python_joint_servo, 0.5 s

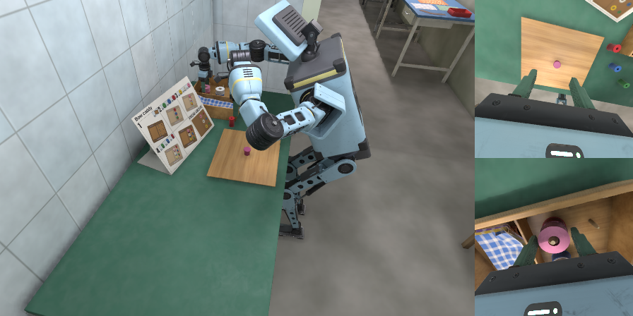R joints 120 15 -102 34 101 -83 19, 699 -236 58, 0 1 -100, -1 -100 -1, 65. L joints 140 62 -77 122 115 -111 66, 382 286 283, 0 1 -100, 1 -100 -1, 65. Torso joints 371. Base. Camera 187 1241 912, 14 -72 -68, -97 -22 3
right.servo_j([2.089, 0.258, -1.779, 0.593, 1.756, -1.451, 0.333])
right.gripper.move(0.065)
left.servo_j([2.441, 1.078, -1.339, 2.123, 2.014, -1.933, 1.156])
left.gripper.move(0.065)
torso.move(0.371)
base.move(0.000, 0.000, 0.000)

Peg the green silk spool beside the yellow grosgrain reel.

right.servo_j([2.192, 0.305, -1.811, 0.706, 1.805, -1.506, 0.391])
left.servo_j([2.441, 1.077, -1.340, 2.123, 2.014, -1.932, 1.158])
